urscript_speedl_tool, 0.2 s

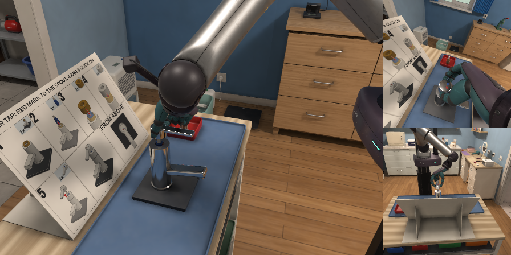R -72 421 624, -40 91 14, 33 0 94, 30, tips 15 23 124, 24 69 125, 6 68 125, -10 42 56, -22 42 51. Base. Camera 614, 0 56 83, 100 0 0

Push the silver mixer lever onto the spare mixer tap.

speedl(in_tool([-0.009, 0.001, 0.020, 0.01, -0.04, 0.01]), a=5)
rq_move(213)
set_thumb([0.000, 0.000, 0.000])
set_index([0.000, 0.000, 0.000])
set_middle([0.000, 0.000, 0.000])
set_ring([0.000, 0.000, 0.000])
set_little([0.000, 0.000, 0.000])
set_base([0.000, 0.000, 0.00])
